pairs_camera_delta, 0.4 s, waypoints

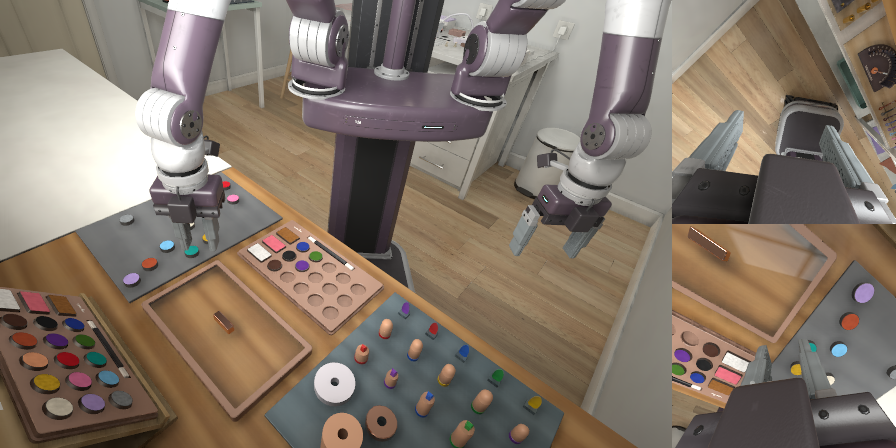R -232 28 630, -7 75 66, -100 -4 -6, 35. L 380 43 672, -8 75 65, -100 -5 -7, 94. Base. Camera 1265, 8 -75 -65

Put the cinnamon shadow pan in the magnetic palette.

R: position x=-100 y=+13 z=+4 rotation rx=+0.0 ry=-0.3 rz=+0.4 | L: position x=+0 y=+0 z=+0 | base forward=+0 left=+0 turn_left=+0.0
